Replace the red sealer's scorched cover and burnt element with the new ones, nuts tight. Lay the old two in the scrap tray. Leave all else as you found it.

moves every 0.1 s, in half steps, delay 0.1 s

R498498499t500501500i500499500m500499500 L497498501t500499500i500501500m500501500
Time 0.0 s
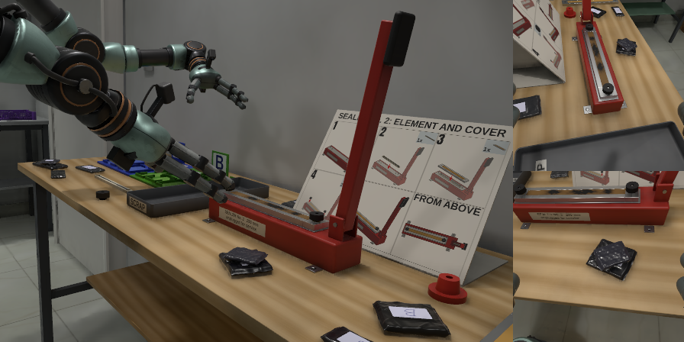C512 R477537414549559564576507435126t500425646i512574647m488574647e399465326 L477514547538551422411497455126t500575645i512426647m488426647e388485548

R497496501498498499500 L493500501503500499500t500497501i500502501m500502501
R499496502495496497500 L487502500507498499500t500493503i500505502m500505502
R498496504488492496500t500503501i500498501m500498501 L476506499515498501500t500497501i500502501m500502501
R500496504483488494500t500513504i500490503m500490503 L462510501524496501500t500486504i500512503m500512503
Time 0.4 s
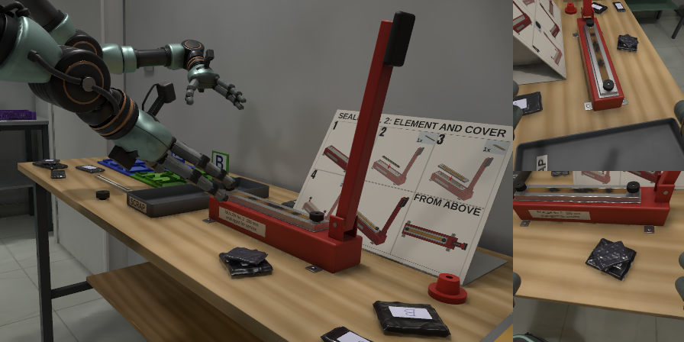C512 R477537414548561563578503438126t500427646i512572647m488572647e400465326 L474515547538555426411500454124t500570647i512429648m488429648e384488548

R501494507478484491500t500504500i500496500m500496500 L450516502530494502500t500500498i500501499m500501499
R502492510473480491500t500502499 L444518501535494502500t500500497i500502498m500502498
R502494510471478490500t500498497i500500498m500500498 L442518500538496501500t500497497i500505498m500505498
R503494508471480490500t500502499i500498499m500498499 L442520500538496501500t500493501i500505501m500505501
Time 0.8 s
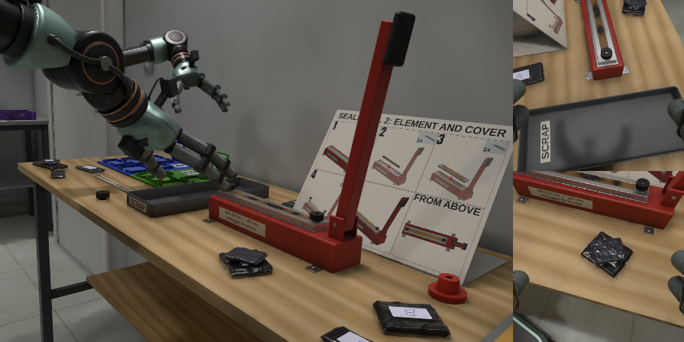C512 R478537416544569558586487450118t500432646i512567647m488567647e401468327 L463520548541572444413511452115t500567646i512435647m488435647e370496546

R504494511471480490500t500506500i500499500m500499500 L442522500538494501500t500499499i500501499m500501499
R504494511471478490500t500513503i500490502m500490502 L444520501538494501500t500498499i500504499m500504499
R502494510471478490500t500502500i500497500m500497500 L444520501538494501500t500493499i500508499m500508499
R502494510471480490500t500501499i500491499m500491499 L442522500537494502500t500490500i500510500m500510500
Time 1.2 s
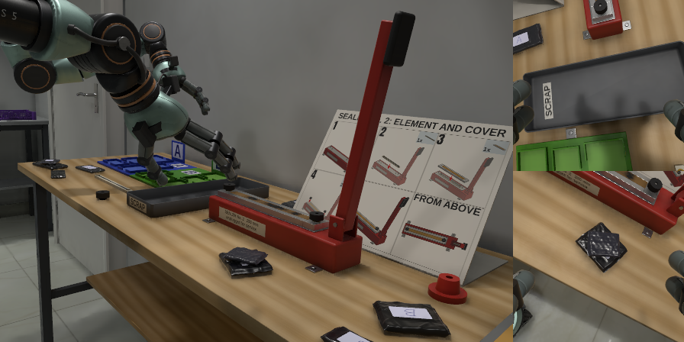C512 R479536418541577548591472469103t500441647i512561648m488561648e400477333 L451525548542585469415525453103t500561646i512441647m488441647e356501542

R504496511471480490500t500504498i500493498m500493498 L442522500537494502500t500491500i500512500m500512500
R504496511471480490500t500507499i500492499m500492499 L442522500538494501500t500493500i500505500m500505500
R502496510471478490500t500508500i500496500m500496500 L442524500538496501500t500495500i500510500m500510500
R502494510471478490500t500507500i500495500m500495500 L442524500539494502500t500495500i500505500m500505500
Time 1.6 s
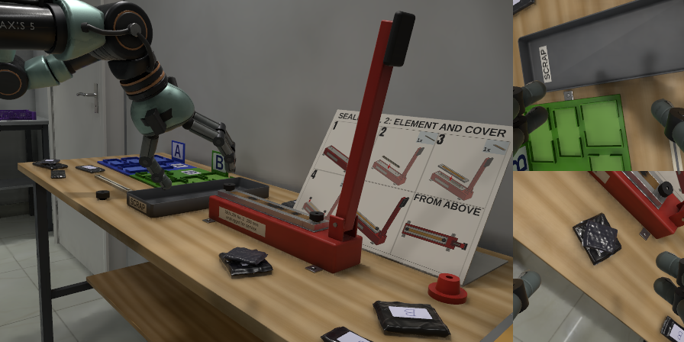C512 R479536420540584538591461490091t500445646i512553647m488553647e397489344 L439530549542590495417537458083t500551646i512451647m488451647e342505532

R502496510471480490500t500507500i500495500m500495500 L446520500538494501500t500494500i500510500m500510500
R504496511471480490500t500507500i500494500m500494500 L451518500533494501500t500492500i500505500m500505500
R504496511471480490500t500507500i500495500m500495500 L460516500526496502500t500492500i500505500m500505500
R502496510471480490500t500507500i500495500m500495500 L473510500517498502500t500501500
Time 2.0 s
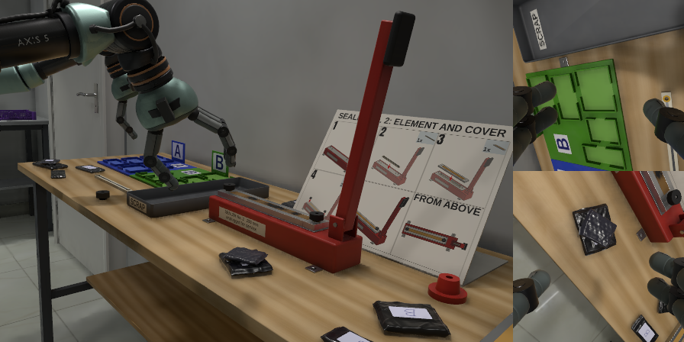C512 R481535422541587526588455513077t500453646i512547647m488547647e394500360 L429534550542589519418546465067t500543646i512459647m488459647e333508517

R502496510472480489500t500506500i500495500m500495500 L484506501511498501500t500489499i500513499m500513499
R502496510476482490500t500505500i500495500m500495500 Lt500497500i500502500m500502500
R501498507481486493500t500500499i500495500m500495500 Lt500487498i500508499m500508499
R500498504487492496500t500502500i500495500m500495500 Lt500501500i500496500m500496500
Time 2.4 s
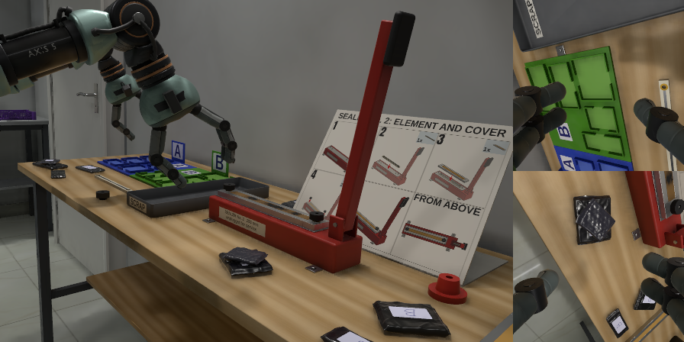C512 R481535423544588517582453532066t500459646i512542647m488542647e391506373 L427535550541588523418547466055t500538645i512465647m488465647e331508513

Rt500508499i500494500m500494500
R498498499498498499500t500518498i500488499m500488499
Rt500505500i500496500m500496500
Rt500495500i500502500m500502500
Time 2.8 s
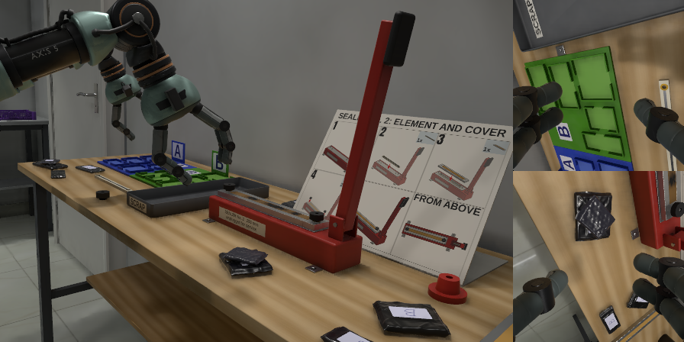C512 R481535424545588514581453536045t500471644i512533646m488533646e390507378 L427535550541588523418547466059t500538645i512462646m488462646e331508513

Rt500490501
L498498499
hold
R496496498
hold
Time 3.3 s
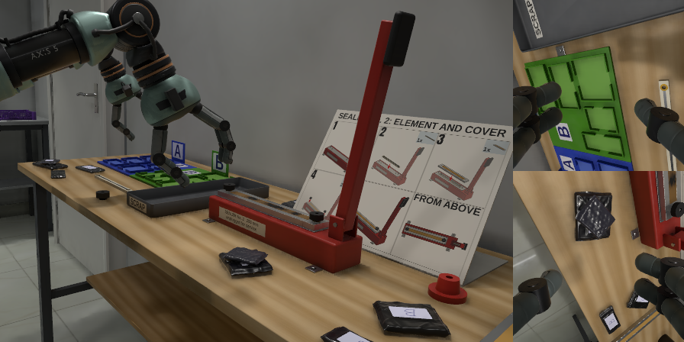C512 R481535424545588514581453536059t500461645i512538646m488538646e390507378 L427535550541588523418547466059t500538645i512462646m488462646e331508513

hold
hold
B500497502
B500488507
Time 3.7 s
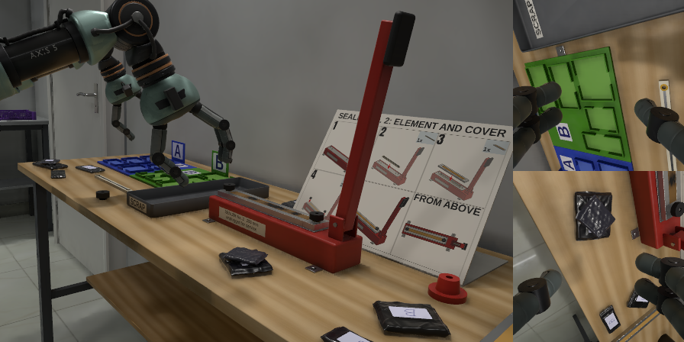C512 R481534424545588514581453536059t500461645i512538646m488538646e390507377 L427535550541588523418547466059t500538645i512462646m488462646e331508512

B499476513
B499464519
B499454525
B500446529
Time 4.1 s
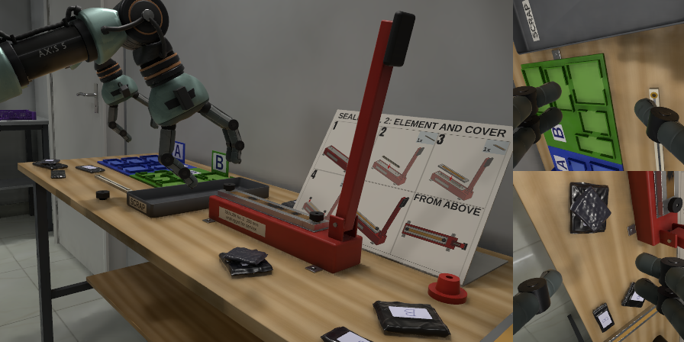C512 R486534419544588516579453540059t500461645i512538646m488538646e395507370 L426535543540588524420547462059t500538645i512462646m488462646e333508503

B500440532
B500435535
B500436536
B500434536
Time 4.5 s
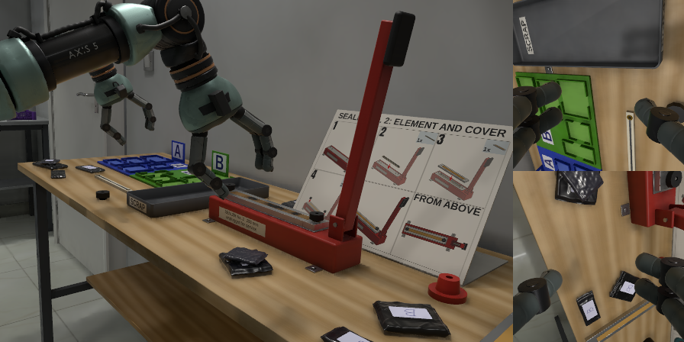C512 R499534408542588520575453547059t500461645i512538646m488538646e412507352 L427535525537588529424547455059t500539645i512462646m488462646e337508478

B500438534
B500443531
B500452527
B499460522
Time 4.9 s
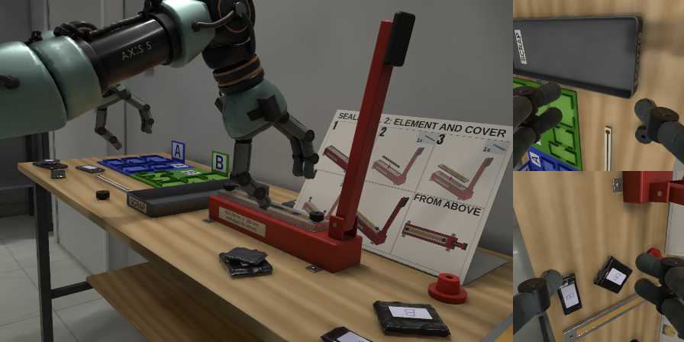C512 R513535398540588525570453554059t500461645i512538646m488538646e433507334 L430535508534588533429547448059t500539645i512462646m488462646e345508452

B499471516
B500483510
hold
hold
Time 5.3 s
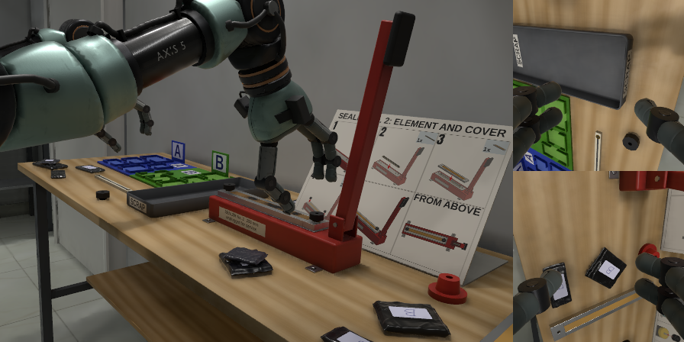C512 R519535395539588526567453557059t500461645i512538646m488538646e444507326 L432535501533588534431547445059t500539645i512462646m488462646e350508439

hold
hold
hold
hold
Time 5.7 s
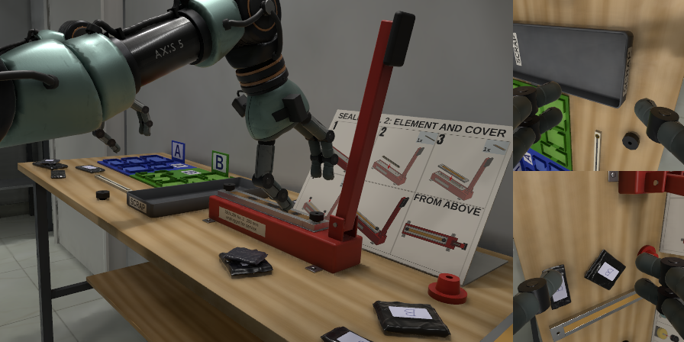C512 R519534396539588526567453558059t500461645i512538646m488538646e444507326 L431535502533588534431547444059t500539645i512462646m488462646e350508439

hold
hold
hold
R497500500 L497500500
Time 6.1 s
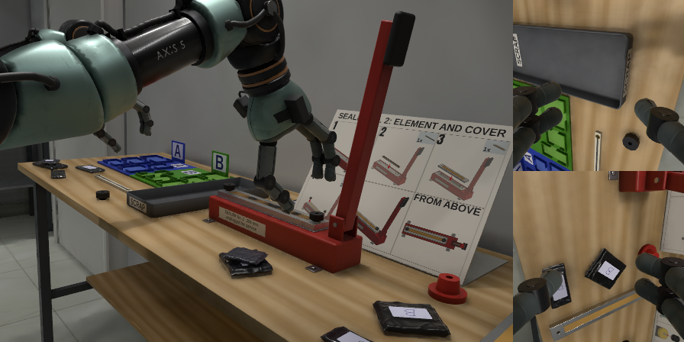C512 R519534396539588526567453557059t500461645i512538646m488538646e444507325 L431535502533588534431547445059t500539645i512462646m488462646e350508439

R499512499e500514500 L499512499e500514500
R499528499e500530500 L499528499e500530500
R499538499e500540500 L499538499e500540500
R499538499e501540499 L499538499e500542500
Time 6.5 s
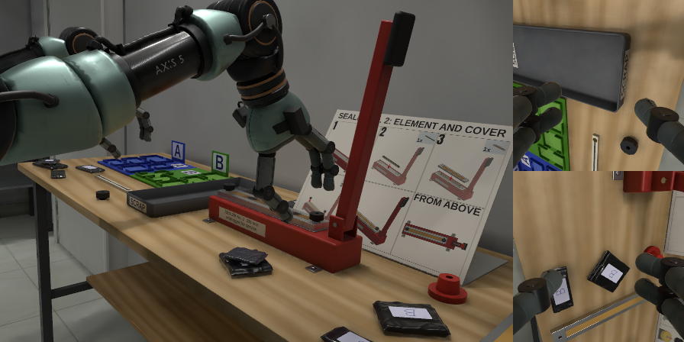C512 R519540396539588526567453557059t500461645i512538646m488538646e444512326 L431541502533588534431547445059t500539645i512462646m488462646e350513439

R499532499e501536499 L499532499e500536500
R499514499e503520500 L499514499e500520500
hold
hold
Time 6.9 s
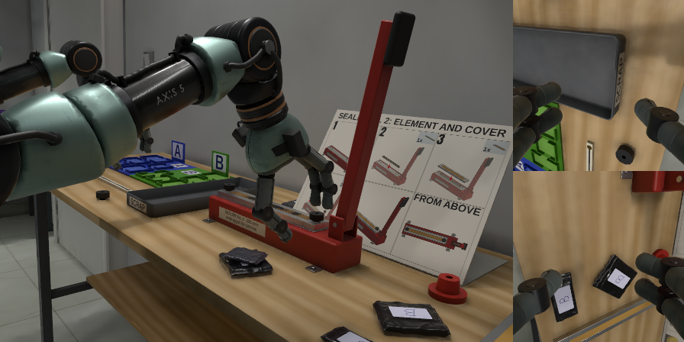C512 R519545396539588526567453557059t500461645i512538646m488538646e444517325 L431545502533588534431547445059t500539645i512462646m488462646e350518439

hold
hold
R500500508503500503500i500499500m500499500 L506502500500500497500t500498500i500501500m500501500
R502500521506500508500t500503500i500497500m500497500 L518504501498500493500t500493499i500506499m500506499
R505502542509500517500t500508499i500495500m500495500 L541504505494500492500t500495500i500505500m500505500
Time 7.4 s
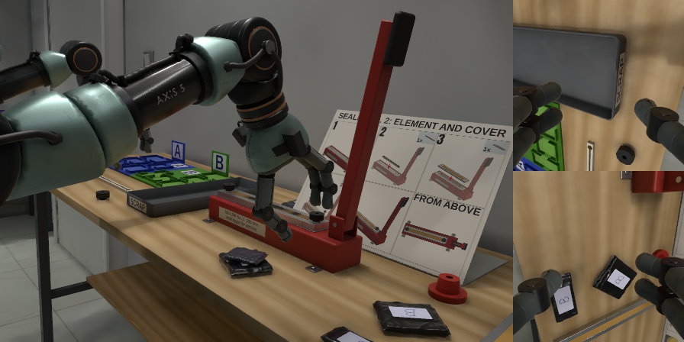C512 R519545397538589527568454557059t500461645i512538646m488538646e445517327 L432545502534588534432548444058t500538645i512462646m488462646e351518439

R507502566512498522500t500503500i500497500m500497500 L563502512491500495500t500495500i500508500m500508500
R506498587511496529500t500505500i500495500m500495500 L583496519486502501500t500496501i500504501m500504501
R503490600507494534500t500504500i500495500m500495500 L594492522483502509500t500496500i500504500m500504500
R499482608500494533500 L600490519481502518500t500495500i500505500m500505500
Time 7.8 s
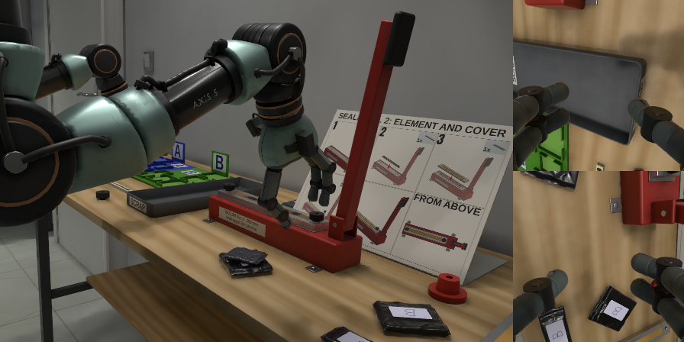C512 R520545412520592534575463555049t500467645i512533646m488533646e454519346 L447546505536590526432544441045t500531645i512470647m488470647e372519444

R499478608493494529500t500504500i500495500m500495500 L601492511478502524500t500492498i500506499m500506499
R507484604480494522500t500501500i500499500m500499500 L601496503478502526500t500483495i500514497m500514497
R520494600472494515500t500510497i500492498m500492498 L598500497481502526500t500497500i500503500m500503500
R529506581471496508500t500502500i500497500m500497500 L585504494485500525500t500504502i500498501m500498501
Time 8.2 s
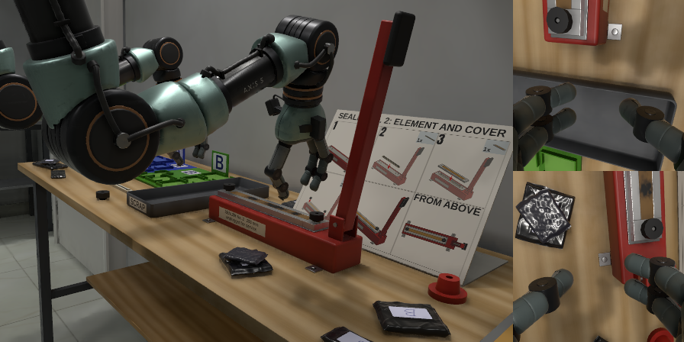C512 R521542435500597526578484561041t500471645i512529646m488529646e464511376 L469545507519598511426522437024t500520643i512479645m488479645e402510453

R537516566472496501500t500508499i500493499m500493499 L575508490488500522500
R537526551476498497500t500498502i500501501m500501501 L560514490489500517500
R531534540480500495500t500498501 L545524492492500514500
R522542526486500495500t500496501 L529534492495500509500t500501500
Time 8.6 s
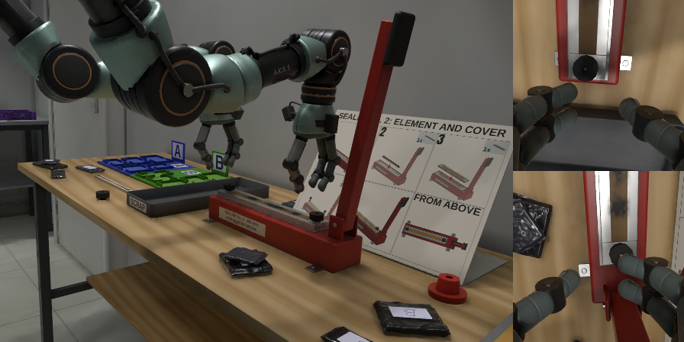C512 R529547449498600505577498564031t500476645i512524646m488524646e474497392 L484548505503600502423503436035t500526646i512475647m488475647e418497460

R510538512493500496500 L513532495
R501528501 L500522497
R497514497 L496510499
hold
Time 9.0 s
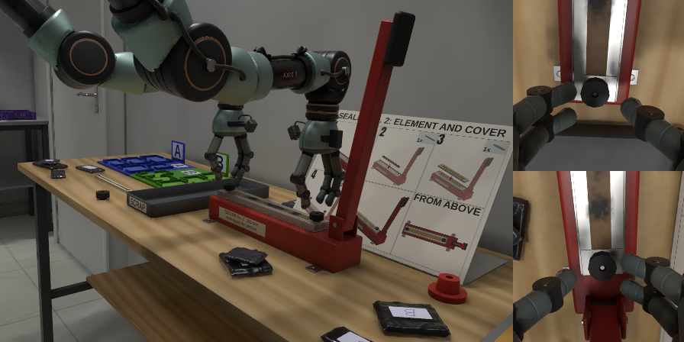C512 R532554452500600500577500564035t500473645i512526646m488526646e476495394 L487555505500600500423500436035t500527646i512474647m488474647e420495461

R500498497500500500500 L499498499500500500500
hold
R499498499
hold
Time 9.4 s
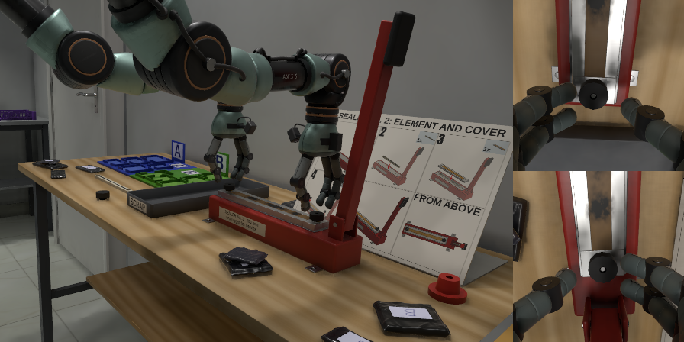C512 R532555452500600500577500564035t500473645i512526646m488526646e477494394 L487555505500600500423500436035t500527646i512474647m488474647e420495461

hold
R497496497 L496496496
R497496497 L496494496
hold
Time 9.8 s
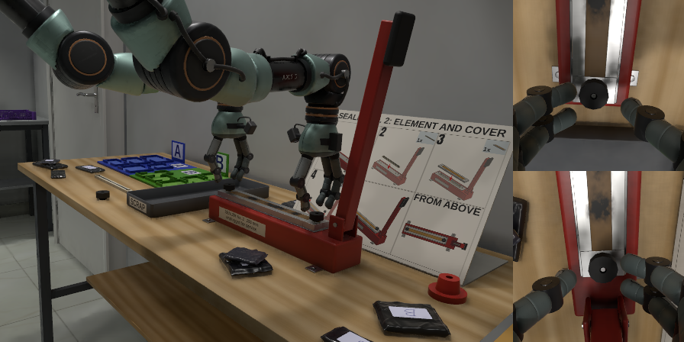C512 R532555452500600500577500564035t500473645i512526646m488526646e476495394 L487555504500600500423500436035t500527646i512474647m488474647e420495461

hold
R497498497500508500500 L499498499500508500500
R499498499500544500500 L499498499500544500500
R499498499500582500500 L499498499500582500500
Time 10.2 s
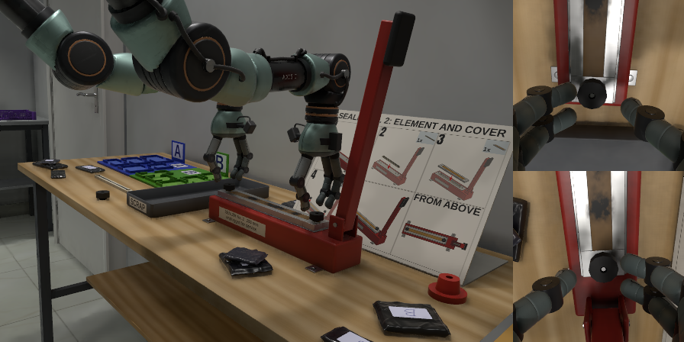C512 R531555452500600500580500559035t500473645i512526646m488526646e476495394 L487554504500600500420500441035t500527646i512474647m488474647e420495461

R499496499500602500500 L500498500500602500500
R500496497500606500500 L500498500500606500500
R501498499500608500500 L499496499500608500500
R501498499500606500500 L499496499500606500500
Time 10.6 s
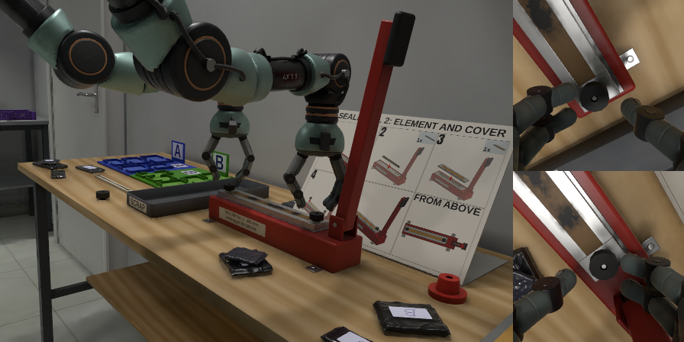C512 R532554452500600500600500490035t500473645i512526646m488526646e477494394 L487555505500600500400500510035t500527646i512474647m488474647e420495462

R500498497500608500500 L500498497500608500500
R499498499499608499500 L501498499500608500500
R499498499499606499500 L500498500500606500500
R500496500501606499500 L499498499499606499500
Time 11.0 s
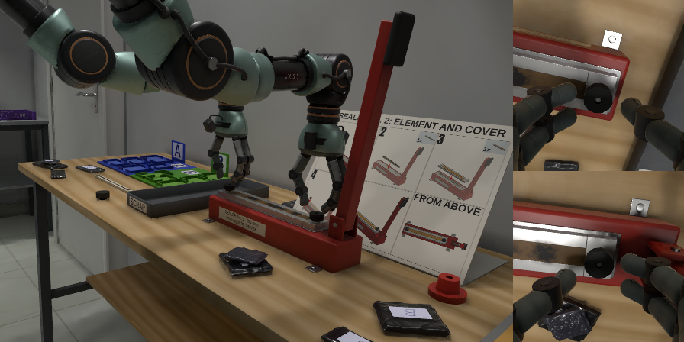C512 R532555452500600499562500422035t500473645i512526646m488526646e477494394 L488554505500600500438500578035t500527646i512474647m488474647e420494462

R500496497501606499500 L499498499499606499500
R500498497500604500500 L499498499501604499500
R500498497500606500500 L500496500501606499500
R500498497500598500500 L500498497500598500500
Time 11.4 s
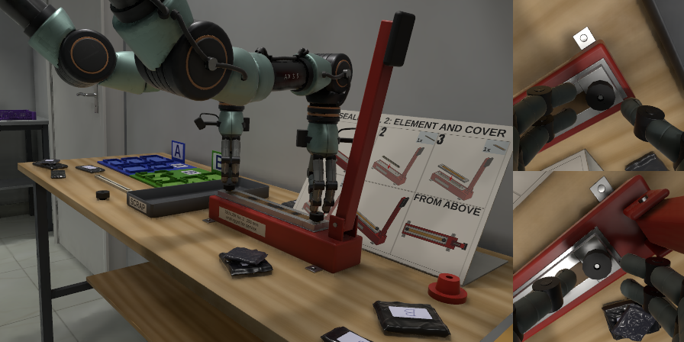C512 R532555452500600500499500400035t500473645i512526646m488526646e477494394 L488554505500600500501500600035t500527646i512474647m488474647e420494462

R499498499500564500500 L499498499500564500500
hold
hold
hold
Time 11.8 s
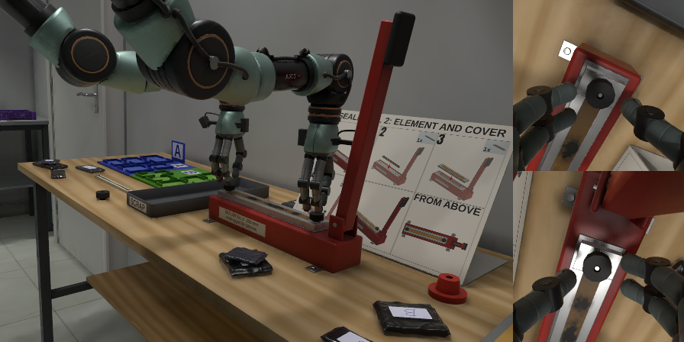C512 R533555452500600500453500412035t500473645i512526646m488526646e478494394 L488554505500600500547500588035t500527646i512474647m488474647e421494462

R499508499500500500500 L497508500
R497518500t500504500i500496500m500496500 L497518503t500496500i500504500m500504500
R499524499i500495500m500495500 L499522501t500495500i500505500m500505500
R499522499t500504500 L499522499t500495500i500505500m500505500
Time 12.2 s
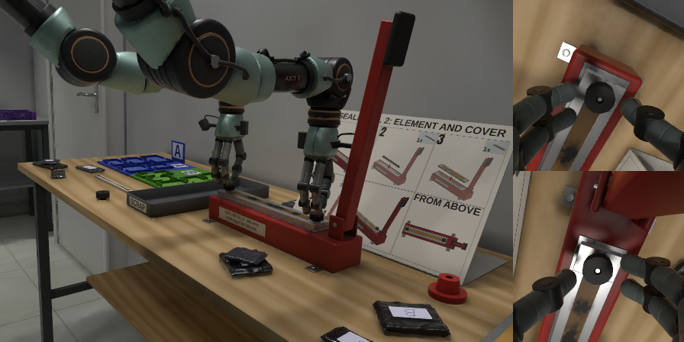C512 R533557452500600500453500412035t500474645i512525647m488525647e478493394 L488557505500600500547500588035t500526646i512475647m488475647e421494463

R497512497t500504500i500495500m500495500 L499512499t500495500i500505500m500505500
R497502497t500504500i500495500m500495500 Lt500495500i500505500m500505500
Rt500504500i500495500m500495500 L497498497t500495500i500505500m500505500
Rt500499500i500495500m500495500 Lt500497500i500505500m500505500
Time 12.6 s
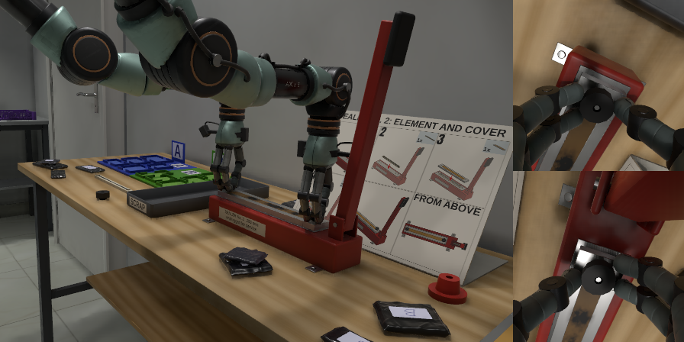C512 R533560452500600500453500412024t500479645i512519647m488519647e478493394 L488560505500600500547500588022t500520646i512481647m488481647e421493463

Rt500499500i500495500m500495500 Lt500498500i500501500m500501500
Rt500501500i500499500m500499500 Lt500489495i500507497m500507497
Rt500512496i500494497m500494497 Lt500479490i500514494m500514494
Rt500522491i500487494m500487494 Lt500472486i500520491m500520491
Rt500527487i500481491m500481491 Lt500474487m500518492
